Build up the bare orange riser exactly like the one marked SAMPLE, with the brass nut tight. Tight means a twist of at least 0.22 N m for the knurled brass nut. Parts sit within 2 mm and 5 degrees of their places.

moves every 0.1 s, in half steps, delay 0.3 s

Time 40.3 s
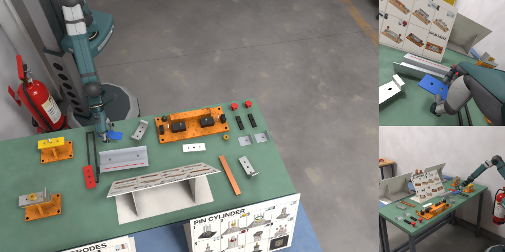C559 R429794406531595493489496401021t517521607i517571608m506544565e395687501

R410470488469516495500
R401476485473518497500t500509497i502489496m500500499
R394480482482520498500t500511497i502488495
R392478479493520500500t500512496i502486494
R391478477508520501500t500514495i502485493
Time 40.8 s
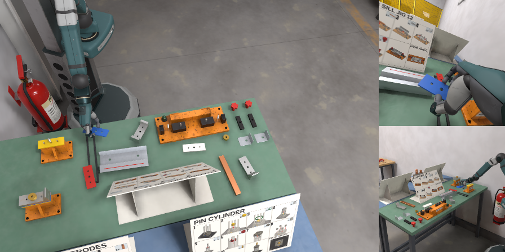C559 R411782403534588468477475406022t517521607i517571608m506545564e386681507

R392476476520520500500t501516494i503483492
R399476476529518499500
R405478477533516498500t501517494
R413486478533514498500
R423494481530512498500
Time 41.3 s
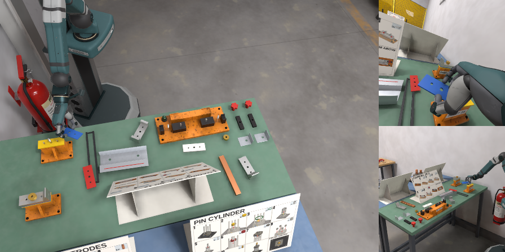C559 R385777397528590466461478411022t517521607i517571608m506545563e378680508

R449514490519508499500
R475530496507504500500
R491528501t500515495i502484493
R497514500t500510496i501488495
R498504501t500508497i501491496
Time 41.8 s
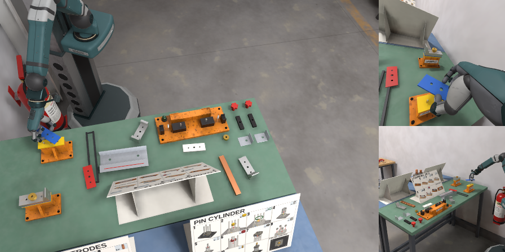C559 R368776393527595485452499412022t517521607i517571608m506545563e374683504

hold
hold
hold
R499504498498504497500
R499508498495508493500
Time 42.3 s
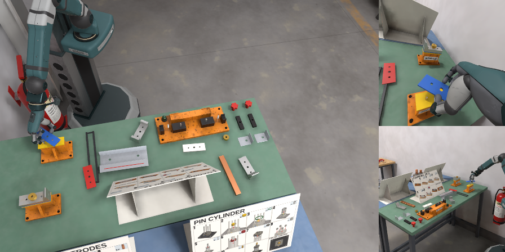C559 R367780393527595485451500413022t517521607i517571608m506545563e373684502

R499512498497508495500
R500514500498504497500
R500514500
R500512500
R500508500
hold
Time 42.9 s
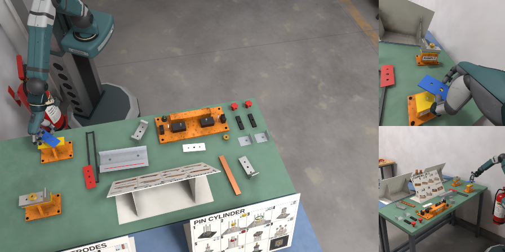C559 R367782392529594481448499415022t517521607i517571608m506545563e373685502

hold
hold
R500508500
R500514500
R500520500
R500516500501498502500
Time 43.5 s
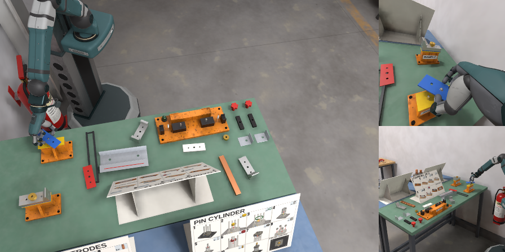C559 R367784392529594481447499415022t517521607i517571608m506545563e373686501

R500510500505490507500
R502504499508482514500
R502502499510476517500
R502502499510474520500
R502502499508474519500
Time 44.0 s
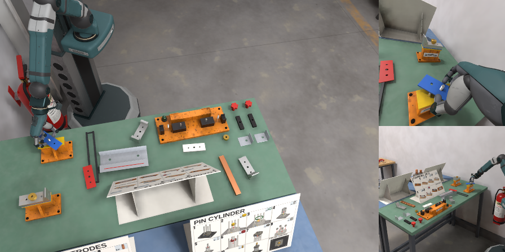C559 R367788392528595483450500414022t517521607i517571608m506545563e373687499

R502502499506476518500
R502502499506476518500
R502502499506474518500
R502502499506474518500
R503504500503476518500i502490496
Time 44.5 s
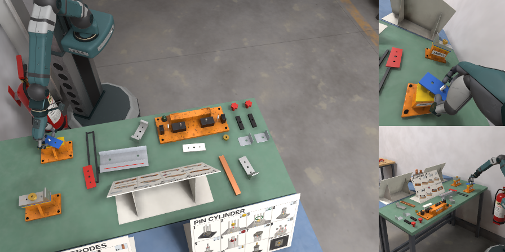C559 R367788393513599496472499404022t517521607i517571608m506545563e373689497

R503504500502476516500t499510497i502489496
R503502500501476519500t499512496i502487495
R504502499501474519500t499513495i502486494
R504502499500474517500t500515495i503484493
R503502500498476518500t500516494i503483492
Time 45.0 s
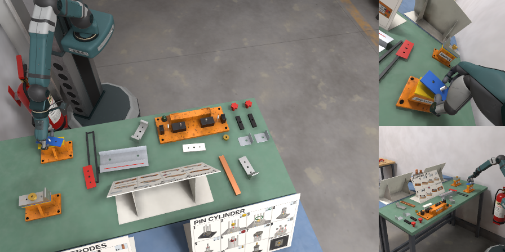C559 R367788393499600500492499400022t517521607i517571608m506545563e374689496

R503502500498476518500t500515495i503484493
R501502502497474520500t501516494i503483492
R501504502497476520500
R501506502498486511500t500515495i502484493
R500506500t500513496i502486494
